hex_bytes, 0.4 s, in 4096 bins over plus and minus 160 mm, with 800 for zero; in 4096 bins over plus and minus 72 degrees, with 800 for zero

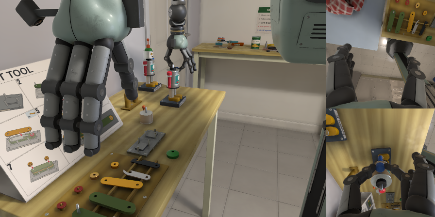R 58 265 1095, -1 100 0, 92 1 -38, 16, tips 0 -19 144, 23 78 145, 0 15 147, -23 77 145. L -73 122 288, 0 100 0, 30 0 96, 126, tips 0 76 145, 23 -74 147, 0 -74 147, -23 -74 147. Base. Camera 1269, -1 39 92, 100 1 0

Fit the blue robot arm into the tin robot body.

8027FE7F2800800800DB080078D82680080080080089B833800800800800800800800800800000800800800800800800800800800800800800800800800
